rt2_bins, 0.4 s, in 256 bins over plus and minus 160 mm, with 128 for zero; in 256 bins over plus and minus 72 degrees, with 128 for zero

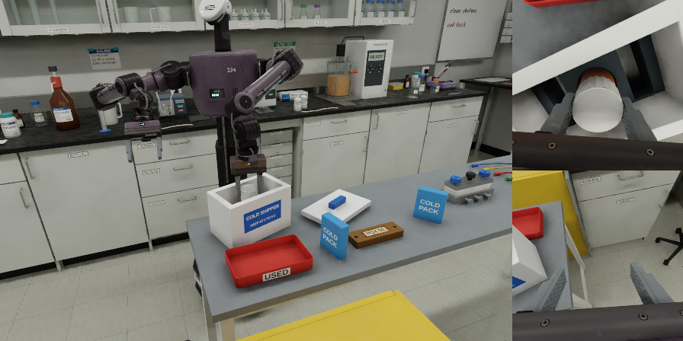R 564 -250 267, 70 12 -70, 16 -99 -1, 80. L 606 81 146, -1 0 -100, 9 -100 0, 56. Base. Camera 1545 74 629, -92 3 -40, 5 100 -3

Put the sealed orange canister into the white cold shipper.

0 128 128 128 128 128 128 69 128 128 108 128 128 128 147 128 128 128
